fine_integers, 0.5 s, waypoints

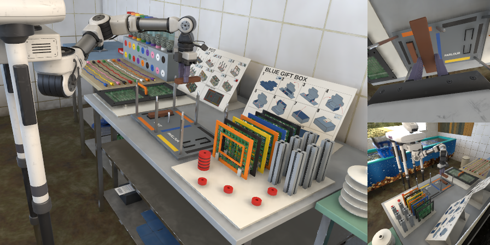R 754 -17 1022, 0 0 -100, -1 -100 0, 30. Base. Camera 1 -1107 1405, 53 75 -41, 83 -55 6
75360,-1688,102236,-31374,169,33,2975,0,0,0

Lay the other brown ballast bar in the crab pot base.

69125,-16916,100782,-31413,534,-20,0,-21,-8,0
